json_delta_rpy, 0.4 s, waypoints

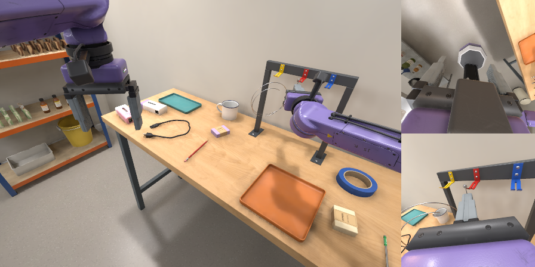R 750 -368 284, 96 -29 0, -29 -96 0, 0. L 498 155 328, 0 0 -100, 0 -100 0, 94. Camera 138 -6 545, 82 -5 -57, -6 -100 0

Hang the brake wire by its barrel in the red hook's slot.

{"right": {"position": {"x": 10.3, "y": -10.5, "z": -2.9}, "rotation": {"roll": 0.0, "pitch": 0.0, "yaw": 0.1}}, "left": {"position": {"x": -0.3, "y": 0.1, "z": 0.1}}}
